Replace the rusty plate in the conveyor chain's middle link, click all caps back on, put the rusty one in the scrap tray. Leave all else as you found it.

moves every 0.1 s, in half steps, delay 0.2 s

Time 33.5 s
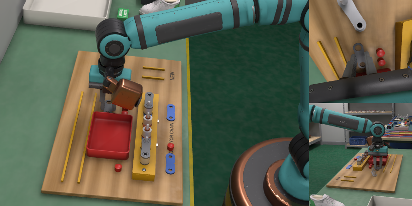C539 R491740533500600500600500496021

hold
R502498499500500500513
hold
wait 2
R502492499
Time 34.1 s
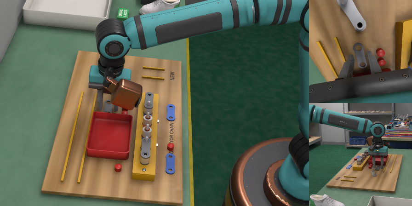C539 R491740533500600500600500496034

R502484499
R507458496
R513426490
R526402478
R539396464
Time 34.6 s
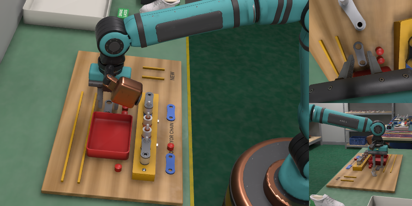C539 R491737533500600500600500496034

R554408450
R568426438
R579450429
R585476423
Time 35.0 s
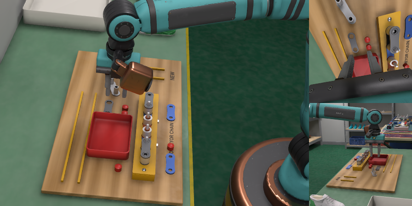C539 R497721527500600500600500496034

R585504423
R578532427
R565558440
R548580456
